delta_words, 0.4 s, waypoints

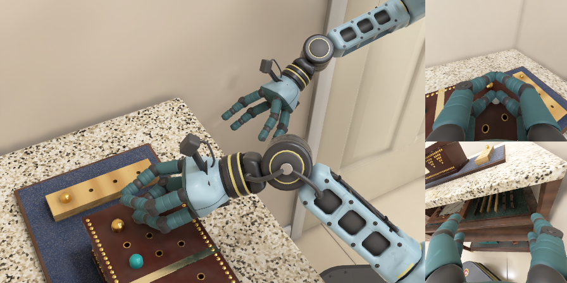R 81 775 837, -66 45 -60, -52 30 80, 112, tips 19 -66 131, 19 66 131, -19 66 131, -19 -66 131. L -104 601 497, -94 35 -4, -4 0 100, 0, tips 19 5 132, 19 -7 132, -19 -7 131, -19 7 131. Base. Camera 1545, 0 69 72, 100 -1 0

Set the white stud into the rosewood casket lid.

R right 0 L down 17 near 1 tipright 1t500496497i500506497m500504498r500495498 B500500500
